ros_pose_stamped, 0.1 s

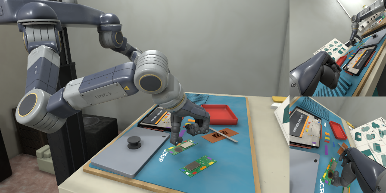R 580 -236 871, 2 3 -100, 50 86 4, 22, tips 17 21 106, 17 73 107, 6 43 74, -10 40 66, -22 39 59. L 404 87 925, 50 -35 -79, -64 45 -61, 0, tips 21 -44 80, 17 -47 124, 6 -44 75, -10 -40 66, -22 -39 60. Base. Camera 683 -716 1140, -40 87 -28, 91 40 -5
right_pose: {position: {x: 0.5796, y: -0.2356, z: 0.8708}, orientation: {x: 0.260, y: 0.965, z: 0.017, w: 0.006}}
right_gripper: {position: 0.0219}
right_thumb: {thumb_x: 0.0167, thumb_y: 0.0212, thumb_z: 0.1064}
right_index: {index_x: 0.0168, index_y: 0.0727, index_z: 0.1075}
right_middle: {middle_x: 0.0063, middle_y: 0.0434, middle_z: 0.0738}
right_ring: {ring_x: -0.0099, ring_y: 0.0401, ring_z: 0.0659}
right_little: {little_x: -0.0217, little_y: 0.0390, little_z: 0.0594}
left_pose: {position: {x: 0.4041, y: 0.0869, z: 0.9246}, orientation: {x: -0.436, y: 0.839, z: -0.288, w: 0.150}}
left_gripper: {position: 0.0000}
left_thumb: {thumb_x: 0.0214, thumb_y: -0.0444, thumb_z: 0.0803}
left_index: {index_x: 0.0174, index_y: -0.0471, index_z: 0.1243}
left_middle: {middle_x: 0.0058, middle_y: -0.0439, middle_z: 0.0745}
left_ring: {ring_x: -0.0097, ring_y: -0.0404, ring_z: 0.0659}
left_little: {little_x: -0.0218, little_y: -0.0393, little_z: 0.0599}
base: {forward: 0.0000, left: 0.0000, turn_left: 0.000}

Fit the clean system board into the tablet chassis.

right_pose: {position: {x: 0.5920, y: -0.2637, z: 0.8715}, orientation: {x: 0.260, y: 0.965, z: 0.017, w: 0.005}}
right_gripper: {position: 0.0230}
right_thumb: {thumb_x: 0.0167, thumb_y: 0.0203, thumb_z: 0.1063}
right_index: {index_x: 0.0168, index_y: 0.0732, index_z: 0.1082}
right_middle: {middle_x: 0.0064, middle_y: 0.0435, middle_z: 0.0743}
right_ring: {ring_x: -0.0100, ring_y: 0.0399, ring_z: 0.0665}
right_little: {little_x: -0.0215, little_y: 0.0390, little_z: 0.0594}
left_pose: {position: {x: 0.4041, y: 0.0867, z: 0.9245}, orientation: {x: -0.436, y: 0.839, z: -0.288, w: 0.150}}
left_thumb: {thumb_x: 0.0214, thumb_y: -0.0446, thumb_z: 0.0804}
left_index: {index_x: 0.0172, index_y: -0.0480, index_z: 0.1255}
left_middle: {middle_x: 0.0058, middle_y: -0.0440, middle_z: 0.0745}
left_ring: {ring_x: -0.0097, ring_y: -0.0406, ring_z: 0.0666}
base: {forward: 0.0000, left: -0.0001, turn_left: 0.000}
